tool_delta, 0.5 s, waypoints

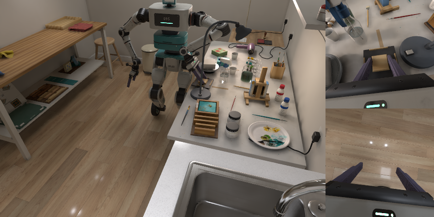R -358 1221 2083, -32 94 10, 31 0 95, 128. L 280 867 1498, 58 78 -25, -41 0 -91, 59. Base. Camera 1651, -1 60 80, 100 2 0

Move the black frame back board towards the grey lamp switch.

R500500500 L494500507500500500490
